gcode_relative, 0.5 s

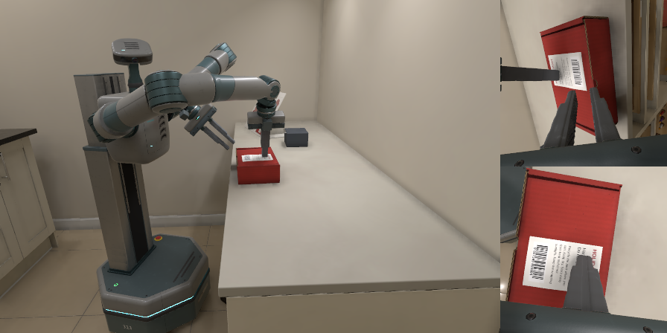R 640 -111 945, -8 28 -96, 95 30 1, 0. L 505 -132 983, 68 21 -71, -68 -20 -71, 20. Base. Camera 829 -1157 1274, -22 92 -34, 97 22 -2

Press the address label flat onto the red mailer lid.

T1 G91 G1 X-33.5 Y-11.0 Z-2.9
T2 G91 G1 X-13.1 Y38.8 Z16.7 A-1.8 B5.4 C0.1 S37.4
